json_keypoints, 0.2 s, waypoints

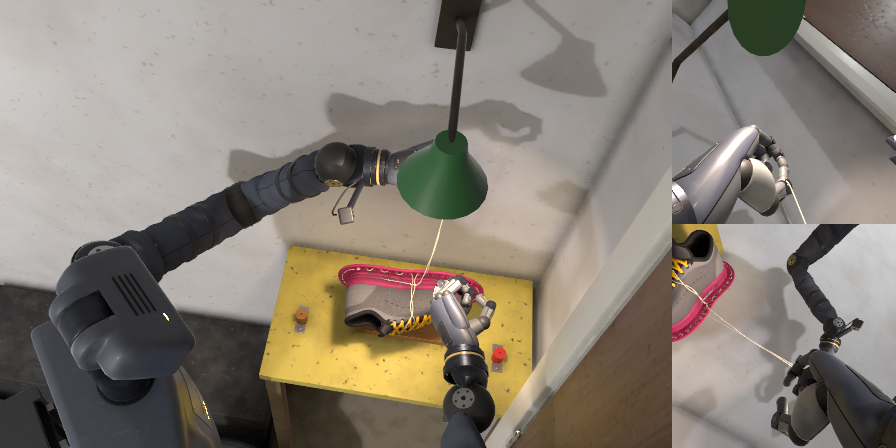R 595 -104 491, 93 34 -12, -35 94 0, 7, tips 17 31 106, 18 63 108, 7 44 74, -10 40 66, -21 39 60. L 643 8 585, 67 -55 -50, -38 32 -87, 0, tips 17 -42 107, 19 -51 108, 7 -45 63, -10 -43 56, -22 -42 51. Base. Camera 119 -448 1487, 28 47 -83, 87 -50 1
{"right": {"points": [483.8, -145.6, 505.6, 600.2, -117.1, 490.7, 590.8, -91.6, 490.7], "thumb": [17.3, 31.3, 106.4], "index": [17.8, 63.2, 107.7], "middle": [6.5, 43.6, 74.3], "ring": [-9.8, 40.3, 65.6], "little": [-21.0, 38.9, 59.6]}, "left": {"points": [563.2, 74.5, 645.4, 639.2, 11.3, 576.7, 646.9, 4.8, 594.1], "thumb": [17.0, -41.6, 107.3], "index": [19.1, -50.8, 108.3], "middle": [6.7, -45.2, 62.8], "ring": [-10.1, -43.2, 55.9], "little": [-22.1, -41.8, 50.7]}, "base": [0.0, 0.0, 0.000]}

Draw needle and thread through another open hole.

{"right": {"points": [483.8, -145.7, 505.6, 600.1, -117.1, 490.7, 590.8, -91.9, 490.7], "thumb": [17.2, 31.4, 106.4], "index": [17.1, 63.1, 107.7], "middle": [6.5, 43.7, 74.4], "ring": [-9.8, 40.3, 65.8], "little": [-20.7, 38.9, 59.6]}, "left": {"points": [562.2, 75.8, 649.7, 638.2, 12.6, 580.9, 646.0, 6.0, 598.6], "thumb": [19.0, -55.3, 98.7], "index": [22.0, -38.1, 98.7], "middle": [6.7, -45.3, 62.8], "ring": [-9.8, -43.5, 55.4], "little": [-21.7, -41.8, 50.7]}}
